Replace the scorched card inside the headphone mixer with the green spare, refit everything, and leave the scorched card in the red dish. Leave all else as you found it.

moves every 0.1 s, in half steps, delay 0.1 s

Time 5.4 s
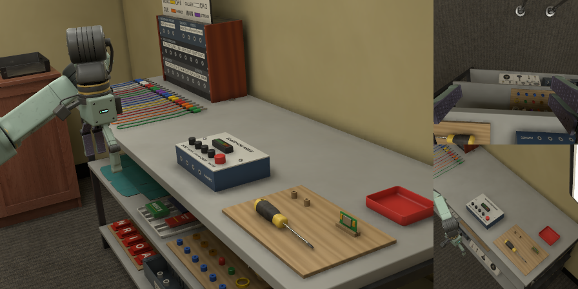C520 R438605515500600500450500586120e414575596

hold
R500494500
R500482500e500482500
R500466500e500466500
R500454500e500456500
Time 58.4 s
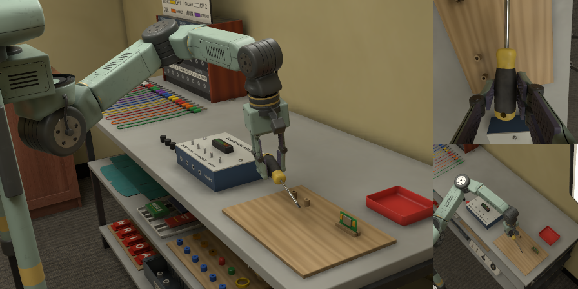C520 R525617531507599514403510480032e467558594

R528460602533548490500
R527462598530548489500e457498535
R527462596530548489500e457516543
R528462602532550488500e446508542
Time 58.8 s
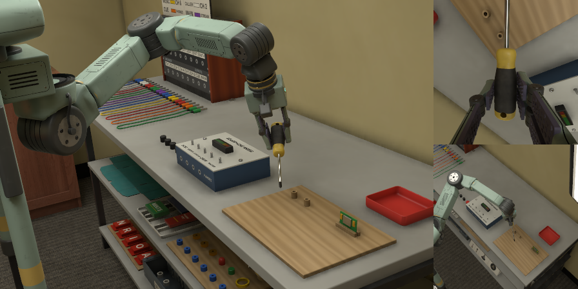C520 R530609553523592531403518519032e457554600

R528462600533550490500e437500540
R529462596531548491500e441524545
R529462598530548489500e435530546
R529462598530548489500e426520542
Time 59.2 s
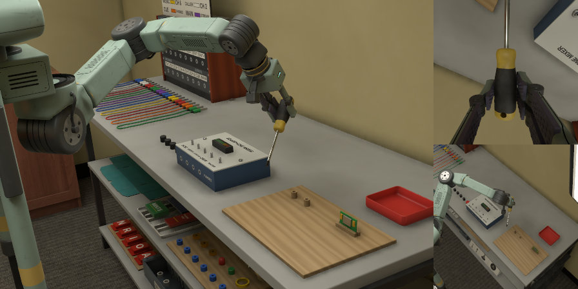C520 R537599577545580540421515560032e441559612

R528458600530550489500
R527466594528548489500
R524496583526542490500
R520530565520534491500
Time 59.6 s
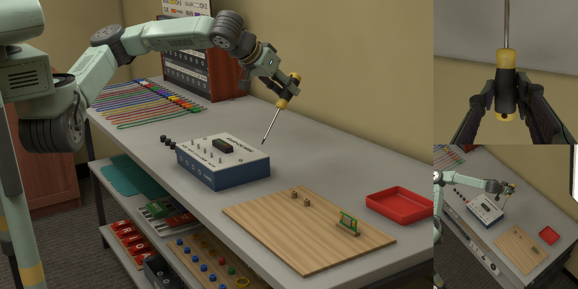C520 R542593596562569537444505583031e429562617

R511562537511520495500
R500576510
R492568492
R485554489
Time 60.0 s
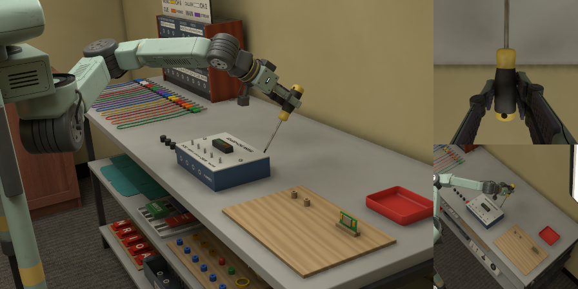C520 R544606602568564535455500589031e421570621

R484536492
R486524493
R493510496
hold
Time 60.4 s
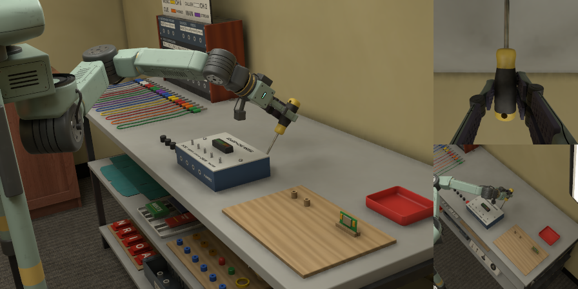C520 R541613601568564534455500589031e419574622

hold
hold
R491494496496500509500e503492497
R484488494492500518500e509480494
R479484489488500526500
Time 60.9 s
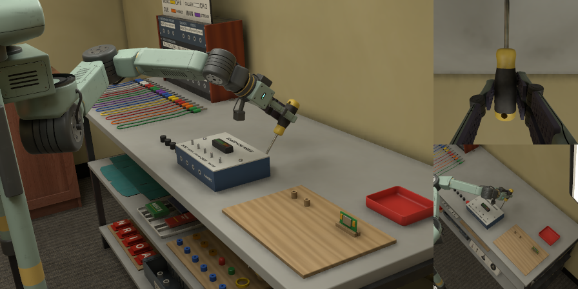C520 R540613600567566534455500589031e419574622

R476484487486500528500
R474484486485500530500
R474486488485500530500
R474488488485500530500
